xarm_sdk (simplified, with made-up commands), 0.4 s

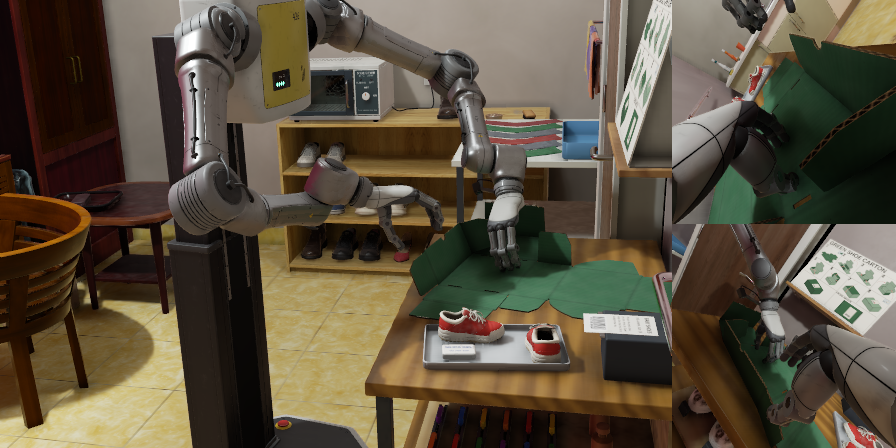R 432 -60 119, 35 25 -90, 73 53 43, 70, tips 12 8 134, 25 94 135, 7 94 135, -11 94 131. L 595 93 19, 27 -6 -96, 4 100 -5, 49, tips 13 -18 133, 24 -83 135, 6 -83 135, -11 -84 131. Base. Camera 1005 -1644 673, -41 86 -30, 91 42 -5
right.set_servo_cartesian([432.0, -60.0, 118.9, 154.7, 0.3, 125.9])
right.set_gripper_position(572)
right.move_thumb(11.6, 8.0, 133.6)
right.move_index(24.7, 94.0, 135.4)
right.move_middle(6.7, 93.8, 135.4)
right.move_ring(-11.3, 94.4, 131.3)
left.set_servo_cartesian([594.7, 93.1, 19.1, -176.9, 15.7, 178.6])
left.set_gripper_position(399)
left.move_thumb(13.4, -18.3, 133.0)
left.move_index(24.4, -83.2, 134.7)
left.move_middle(6.3, -83.1, 134.9)
left.move_ring(-11.2, -84.2, 131.3)
base.move(0.0, 0.0, 0.0)

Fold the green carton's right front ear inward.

right.set_servo_cartesian([437.4, -60.3, 104.1, 154.9, -0.2, 125.8])
right.set_gripper_position(568)
right.move_thumb(12.1, 8.4, 134.5)
right.move_index(24.3, 94.5, 135.4)
right.move_middle(6.7, 93.7, 135.4)
right.move_ring(-11.2, 94.5, 131.3)
left.set_servo_cartesian([591.5, 95.5, -0.3, -175.8, 14.7, 178.9])
left.set_gripper_position(408)
left.move_thumb(13.4, -17.2, 135.0)
left.move_index(24.7, -83.7, 135.1)
left.move_middle(6.3, -82.9, 135.1)
left.move_ring(-11.3, -84.1, 131.3)
base.move(0.2, -0.1, 0.0)
